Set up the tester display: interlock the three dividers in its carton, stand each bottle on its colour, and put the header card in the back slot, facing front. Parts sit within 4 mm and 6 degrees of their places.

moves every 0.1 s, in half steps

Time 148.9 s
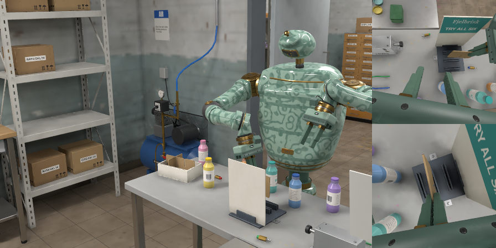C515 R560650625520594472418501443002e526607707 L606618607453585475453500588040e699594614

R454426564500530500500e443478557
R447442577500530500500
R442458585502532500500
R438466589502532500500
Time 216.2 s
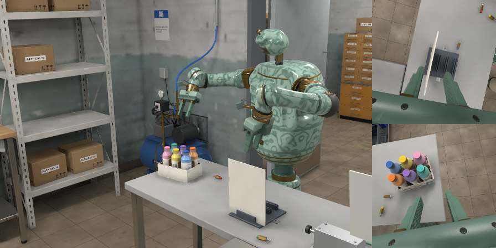C515 R491624761465585460425500567044e521596852 L555619599479594527572496569038e627584621

L520576474
L516572481
L511562487
L507544493
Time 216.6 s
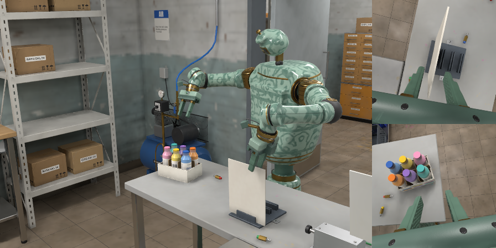C515 R491624761465585460425500567044e521596852 L558635594479594527572496569038e629589621

L504528496
L504514500
L502504500
hold
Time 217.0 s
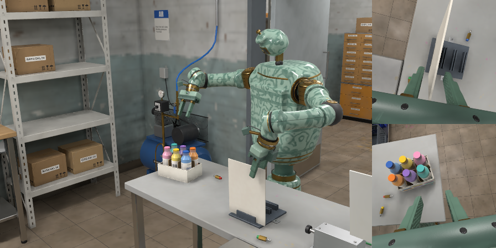C515 R491624761465585460425500567044e521596852 L559639594479594527572497569038e630591621

L500498502500500500480
hold
L500500500
hold
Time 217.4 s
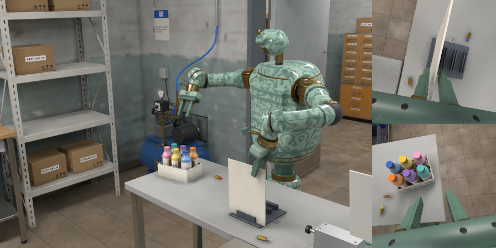C515 R491624761465585460425500567044e521596852 L559639594479594527572497569018e630591621

hold
L502500500500500500482
hold
hold
L500500500
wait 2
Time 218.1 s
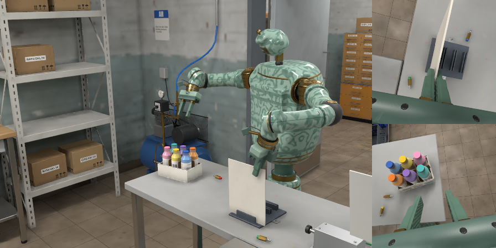C515 R491624761465585460425500567044e521596852 L559639594479594527572496569002e629591621

L500482500
L500460502
L497442508
L488436519
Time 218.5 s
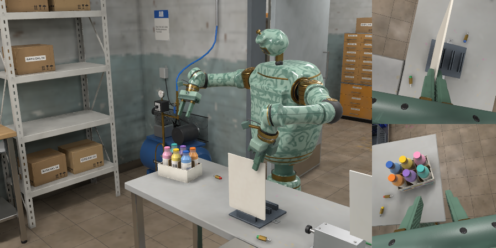C515 R491624761465585460425500567044e521596852 L559634594479594527572496569002e629588621

L470442545500498500500
L453454572500496500500
L446466583
L444476587500496500500
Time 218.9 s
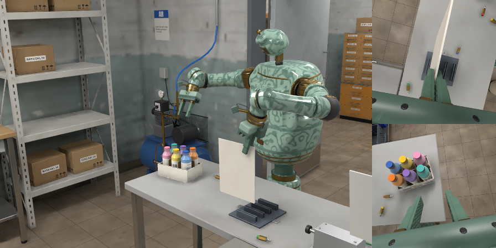C515 R491624761465585460425500567044e521596852 L550622608479594526571497570002e626586621

L444480587500496500500
L444484589500496500500
L444486589500496502500
L442486589500496502500
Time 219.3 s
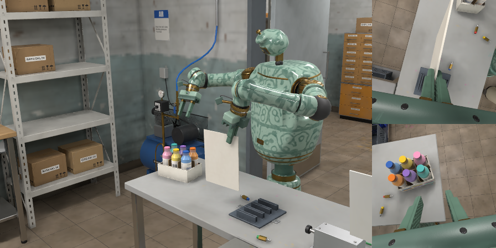C515 R491624761465585460425500567044e521596852 L537618627478595524569497573002e618586622

L442486587500496500500
L442486587498494500500
L442486589498494500500
L444486589500496500500
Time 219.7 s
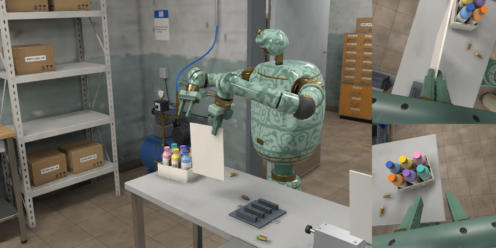C515 R491624761465585460425500567044e521596852 L524615647478595522566498576002e604585627

L444486587500496500500
L444486589500494502500
L444486589498494502500
L444486589498496500500
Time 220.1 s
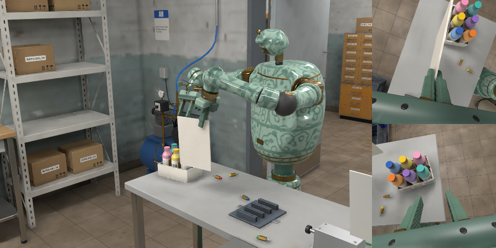C515 R491624761465585460425500567044e521596852 L511613666477595520562498578002e589583635

L442486589500496500500
L442486589500496500500
L444488589
L444488585498496502500
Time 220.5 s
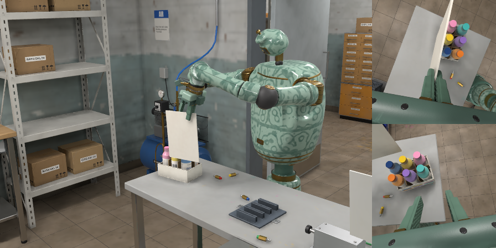C515 R491624761465585460425500567044e521596852 L498610685478596519561498580002e574579649

L449492578
L458496568
L469500549
L479504530e481508534
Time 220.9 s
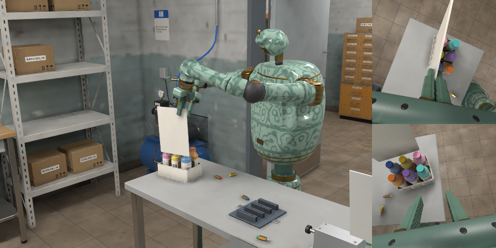C515 R491624761465585460425500567044e521596852 L489609700477596518559499581002e565577663

L491504515
L498502504500498500500
hold
hold
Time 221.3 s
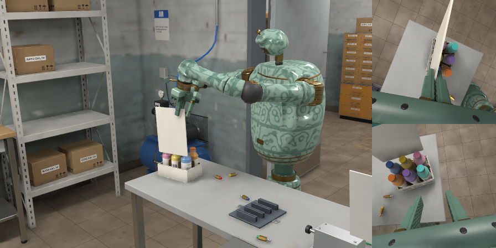C515 R491624761465585460425500567044e521596852 L487610702477596518559499581002e564578666

hold
hold
L502498498
hold
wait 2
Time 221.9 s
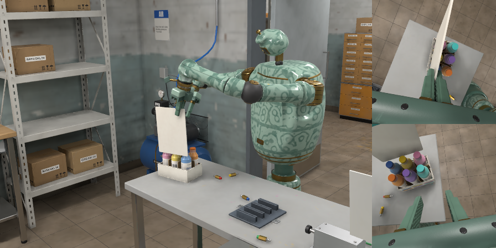C515 R491624761465585460425500567044e521596852 L488610702477596518559499581002e564578665

L499514494
L495532489500500502500
L497546492
L500550498
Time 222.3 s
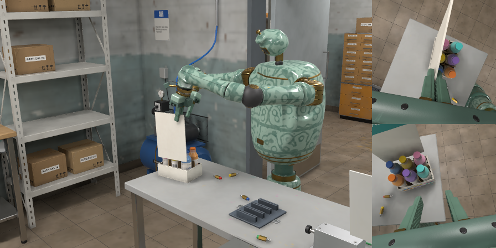C515 R491624761465585460425500567044e521596852 L487617700476596518559499581002e564582664

L504544502
L504532504
L504516504
L502504502
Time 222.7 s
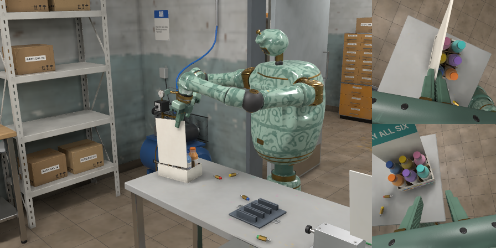C515 R491624761465585460425500567044e521596852 L487623701476596518559500581002e565587663

hold
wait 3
L500500500
L498502496
L499504494
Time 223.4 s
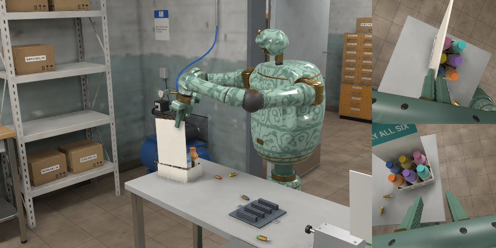C515 R491624761465585460425500567044e521596852 L487624701476596518559499581002e565587663

L500506496500498500500
L500508500
L500508500
L502506500
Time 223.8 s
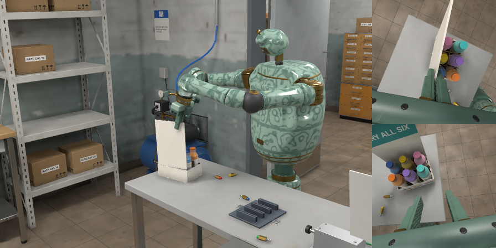C515 R491624761465585460425500567044e521596852 L487625700476595518558499582002e565588663

L502498500
hold
hold
hold
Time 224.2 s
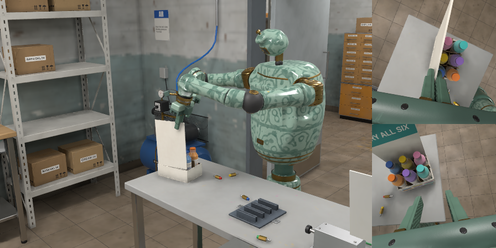C515 R491624761465585460425500567044e521596852 L487625700476596518558499582002e565587663

hold
hold
L502502500
L502504502
L504504504
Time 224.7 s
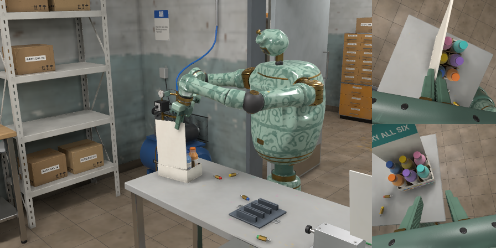C515 R491624761465585460425500567044e521596852 L487625700476595518558500582002e565588662

L504502504
L503502506
L503502506
L505502507
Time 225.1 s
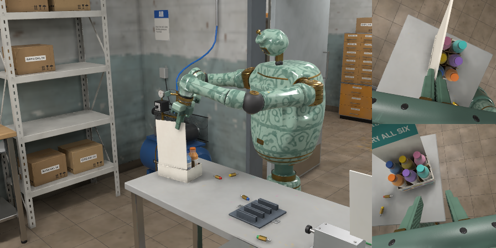C515 R491624761465585460425500567044e521596852 L487625701476595517558500582002e565588662

L505502507
L507500507
hold
L504500502
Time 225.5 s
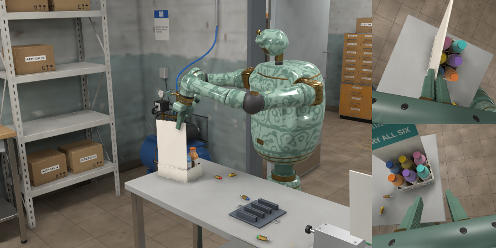C515 R491624761465585460425500567044e521596852 L488626702475595516558501582002e565588662

L500502500
L498502498
L496502498
L496502498
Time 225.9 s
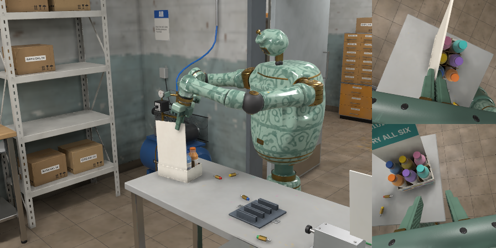C515 R491624761465585460425500567044e521596852 L487626701476596517558500582002e565588663

L496502498
hold
hold
hold
L504504496
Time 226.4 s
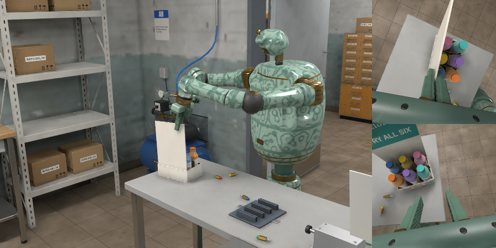C515 R491624761465585460425500567044e521596852 L487627701476596517558500581002e565588663

L509510495502500502500
L511518493504500504500
L511524493505500507500
L507530495
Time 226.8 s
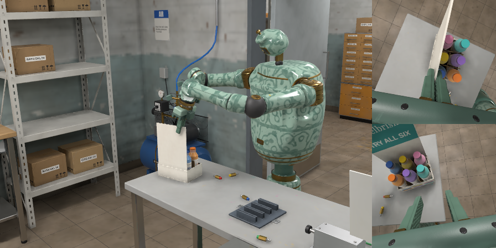C515 R491624761465585460425500567044e521596852 L488631700473594520558500582002e567593659

L502536498
L502536500
L502532500
L502524500
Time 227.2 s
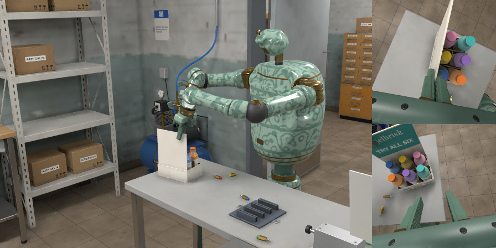C515 R491624761465585460425500567044e521596852 L489638700473594520558499582002e568597658

L502516500
hold
hold
L502502500500500500524
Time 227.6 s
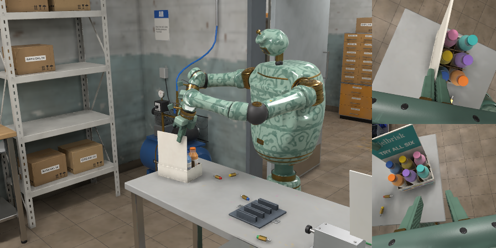C515 R491624761465585460425500567044e521596852 L489640700473594520558500581002e568599658

hold
hold
L500500500
L500496500
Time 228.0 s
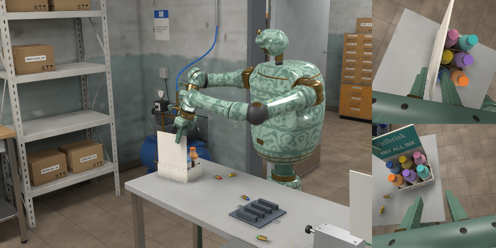C515 R491624761465585460425500567044e521596852 L489641700473594520558500581026e569599658

L502480500
L502460500500500500509
L506438501
L518424502500500500522
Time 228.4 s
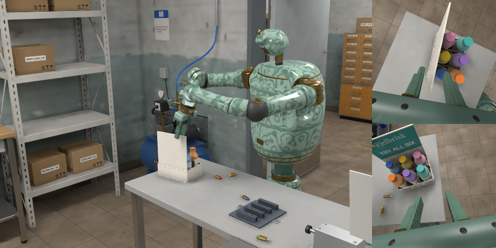C515 R491624761465585460425500567044e521596852 L489633700473594520558499581035e568594658

L548430500
L578446499500500500504e537490449
L595466499
L599484499
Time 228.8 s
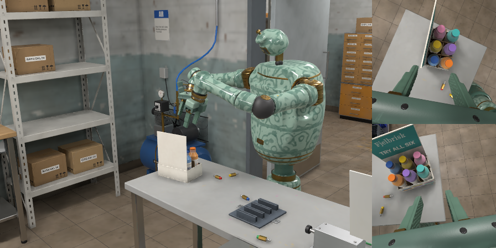C515 R491624761465585460425500567044e521596852 L503621700472594520558500582060e575590648

L588496502
L572502503
L550508501
L532512499
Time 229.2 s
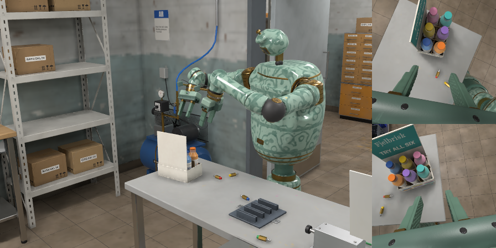C515 R491624761465585460425500567044e521596852 L519621700472594520558500582060e583592640

L518508500
hold
hold
hold
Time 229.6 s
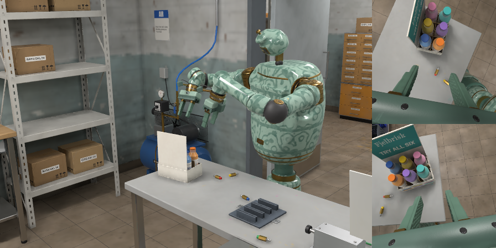C515 R491624761465585460425500567044e521596852 L521622700473594520558500582060e584593639

hold
hold
hold
hold
